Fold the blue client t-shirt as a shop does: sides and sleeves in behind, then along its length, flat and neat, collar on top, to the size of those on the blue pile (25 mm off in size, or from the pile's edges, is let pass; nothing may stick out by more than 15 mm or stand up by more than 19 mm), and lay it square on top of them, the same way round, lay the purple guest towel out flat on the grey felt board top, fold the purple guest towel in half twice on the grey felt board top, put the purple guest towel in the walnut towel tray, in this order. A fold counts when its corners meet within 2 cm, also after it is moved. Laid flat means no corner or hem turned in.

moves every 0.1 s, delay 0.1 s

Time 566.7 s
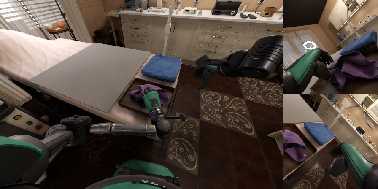C549 R561571330501599514508486599050t515515625i521580625m504580625r488580622l472582609e624535244 L511606339485569571514573433025t515472624i521433625m504432625r488431622l472430609e436590284 E510542

hold
hold
L501500501
L501501503
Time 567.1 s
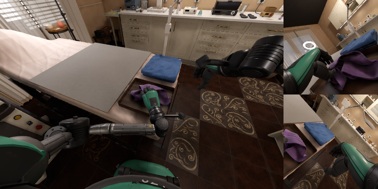C549 R561571330501599514508486599050t515515625i521580625m504580625r488580622l472582609e624535244 L510606339485569571514573433026t515473624i521433625m504432625r488431622l472430609e435590283 E510542

L501502506
L502502507
L502502509
L502502510
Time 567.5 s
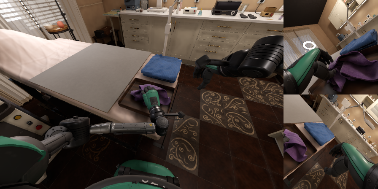C549 R561571330501599514508486599050t515515625i521580625m504580625r488580622l472582609e624535244 L511607342485569571514573433026t515474624i521432625m504432625r488431622l472430609e436590284 E510542

L501501511
L500501511
L498500510
L497500509
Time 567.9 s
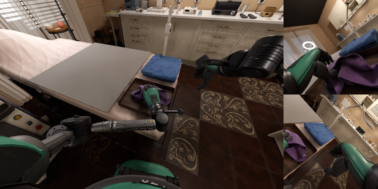C549 R561571330501599514508486599050t515515625i521579625m504580625r488580622l472582609e624535244 L512607346485569571514573433026t515474624i521432625m504432625r488431622l472430609e437590284 E510542

L497499507
L498499504
L499500502
hold
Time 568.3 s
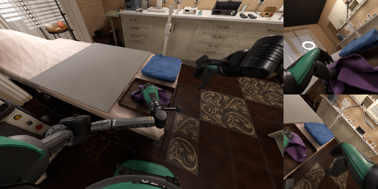C549 R561571330501599514508486599050t515515625i521579625m504580625r488580622l472582609e624535244 L511607349485569571514573433026t515474624i521432625m504432625r488431622l472430609e436589285 E510542

hold
hold
hold
Lt500499500i500501500m500499500r500504500l500504500
Lt500495499i500503499m500501500r500506500l500506500
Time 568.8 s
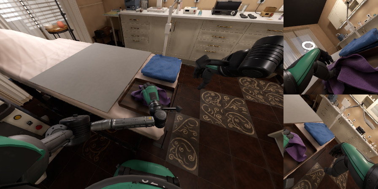C549 R561571330501599514508486599050t515515625i521580625m504580625r488580622l472582609e624535244 L510608349485569571514573433026t515474624i521432625m504432625r488431622l472430609e436589285 E510542

Lt500499500i500501500m500499500r500502500l500502500
Lt500495499i500502499m500501500r500503500l500502500
Lt501491498i500505499m500502500
Lt501488497i500506498m500504499l500502500
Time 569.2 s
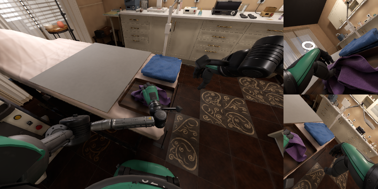C549 R561571330501599514508486599050t515515625i521580625m504580625r488580622l472582609e624535244 L511608349485569571514573433023t515471624i521434625m504432625r488436622l472434609e436589285 E510542

Lt499503501i500500501m500503500r500498500l500498500
L500500499t499504501i500497501m500500501r500501500l500501500
Lt499506502m500500501r499500500l501500500
L500501499t500501501r500503500l500503500
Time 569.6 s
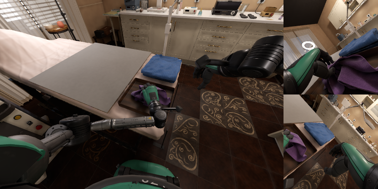C549 R561571330501599514508486599050t515515625i521580625m504580625r488580622l472582609e624535244 L511608349485569571514573433016t515467623i521437625m504435625r488437622l472434609e436589285 E510542

Lt501495499i500503499m500502499l500503500
Lt500500501i500502501m500502500r500499500l500499500
Lt500497499i500501500r500501500l500501500
Lt500503501i500499501r500498500l500498500
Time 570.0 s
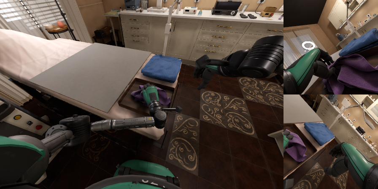C549 R561571330501599514508486599050t515515625i521580625m504580625r488580622l472582609e624535244 L511608349485569571514573433014t515467624i521437625m504437625r488438622l473436609e436589285 E510542

Lt499500500i500501500r500503500l500502500
L500500500t500496499i500503499m500501499r500504500l500503500
Lt500501500i500501500m500501500r500501500l500501500
Lt501496499i500502499m500502499r500502500l500503500
L500500500t501492498i500504499m500503499
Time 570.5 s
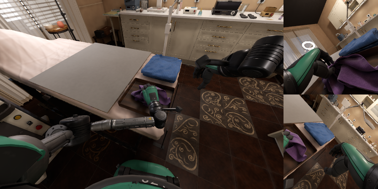C549 R561571330501599514508486599050t515515625i521579625m504580625r488580622l472582609e624535244 L511608349485569571514573433012t515466623i521439625m504438625r488441622l472439609e436589285 E510542

Lt501488496i500506498m500503499
hold
L500501500i500503499m500502500r500501500l500501500
hold
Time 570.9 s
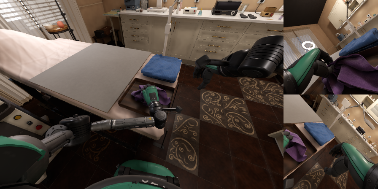C549 R561571330501599514508486599050t515515625i521580625m504580625r488580622l472582609e624535244 L511608349485569571514573433002t516458621i521442624m504440624r488443622l472441609e436589285 E510542

hold
L500500499i499504499r500501500
Lt500494498
L500501499
Ll500501500
L500500500m500502499
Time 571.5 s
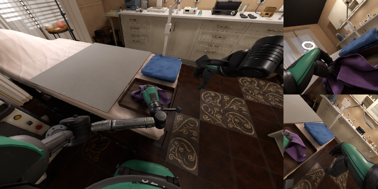C549 R561571330501599514508486599050t515515625i521579625m504580625r488580622l472582609e624535244 L511609349485569571514573433001t516458622i520443624m504441624r488444622l472442609e436589285 E510542

Lr500501500
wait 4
L498496500500501500500
L496492501500502500500
L493488502499504500500
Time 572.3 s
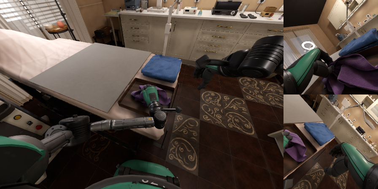C549 R561571330501599514508486599050t515515625i521580625m504580625r488580622l472582609e624535244 L510608349486569571513573433001t516458622i520443624m504441624r488445622l472443609e436589285 E510542

L490485503497505499500e481491505
L487481504496506499500e477488506
L486478504496507499500t501494498e474487505
L485477504497507500500
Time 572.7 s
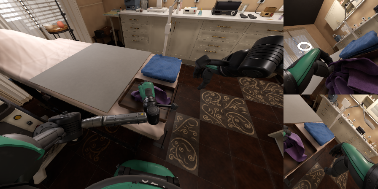C549 R561571330501599514508486599050t515515625i521579625m504580625r488580622l472582609e624535244 L506601350492572569509570429001t516458622i520443624m504441624r488445622l472443609e428586286 E510542

L485477504497507500500
L484478505496508500500
L484478505496508500500
L484478505497508500500
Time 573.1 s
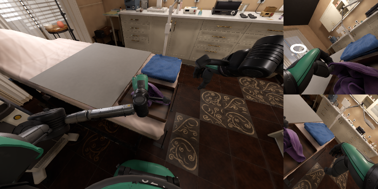C549 R561571330501599514508486599050t515515625i521580625m504580625r488580622l472582609e624535244 L500592352499575566500566425001t516458622i520443624m504441624r488445622l472443609e417580287 E510542

L484479505497508500500
L485482504497507500500e475479498
L487484503498506500500
L489487503498505500500
